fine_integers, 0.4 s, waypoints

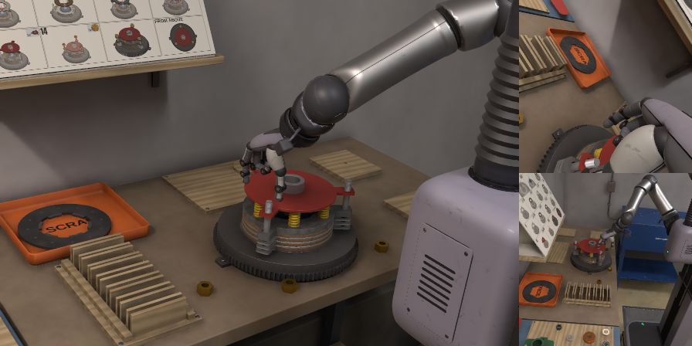R 465 -18 184, 3 -1 -100, 99 16 2, 41, tips 13 3 105, 13 76 105, 5 37 63, -8 33 55. Base. Camera -336 640 676, 71 -57 -41, -60 -80 8
46481,-1764,18378,20204,23680,76,4081,1267,284,10467,1254,7588,10532,547,3662,6269,-833,3339,5516,0,0,0

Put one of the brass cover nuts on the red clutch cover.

41892,-3993,17626,10924,28298,-266,1246,1315,1966,10358,1347,5881,10430,549,3661,6163,-833,3439,5466,-4,-25,0
